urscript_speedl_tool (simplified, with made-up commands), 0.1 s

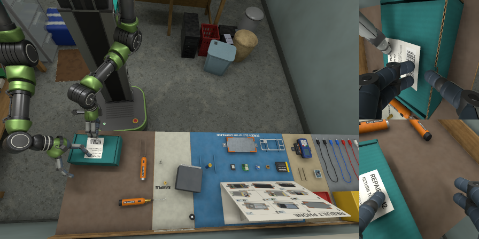R -346 855 138, 58 67 -47, -42 -26 -87, 95, tips 0 -56 146, 12 56 147, -12 55 147. L -305 855 284, -1 79 -62, 2 62 79, 13, tips 0 16 145, 12 -15 147, -12 -14 147. Base. Camera 958, 11 91 41, 99 -12 0

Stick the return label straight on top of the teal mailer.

right: speedl(in_tool([0.000, 0.000, 0.000, 0.00, 0.00, 0.00]), a=5)
right: rq_move(58)
right: set_thumb([0.000, 0.000, 0.000])
right: set_index([0.000, 0.000, 0.000])
right: set_middle([0.000, 0.000, 0.000])
left: speedl(in_tool([0.000, 0.000, 0.000, 0.00, 0.00, 0.00]), a=5)
left: rq_move(228)
left: set_thumb([0.000, 0.000, 0.000])
left: set_index([0.000, 0.000, 0.000])
left: set_middle([0.000, 0.000, 0.000])
set_base([0.000, 0.000, 0.00])
